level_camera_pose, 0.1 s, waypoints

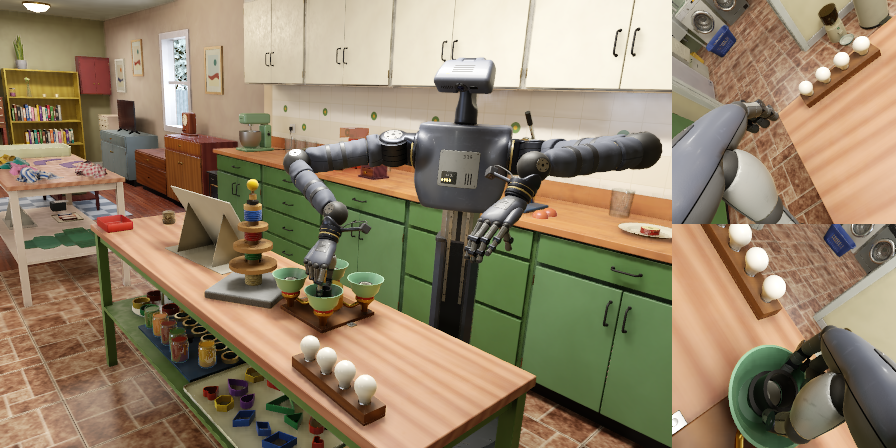R -16 539 1316, 0 100 0, -39 0 -92, 25, tips 15 19 124, 15 72 125, 7 45 62, -10 42 56, -22 41 51. L 365 346 1090, 0 100 0, 82 0 58, 96, tips 15 22 117, 21 -116 118, 4 -117 119, -12 -117 116, -28 -112 97. Base. Camera 663, 1 26 97, 100 -3 0
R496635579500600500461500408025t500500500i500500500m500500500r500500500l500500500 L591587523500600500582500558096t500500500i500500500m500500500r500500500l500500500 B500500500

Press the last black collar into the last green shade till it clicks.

R496636579500600500461500408010t501515497i501486497r500499500l501499501 L591586523t502500500i500499500l500498498
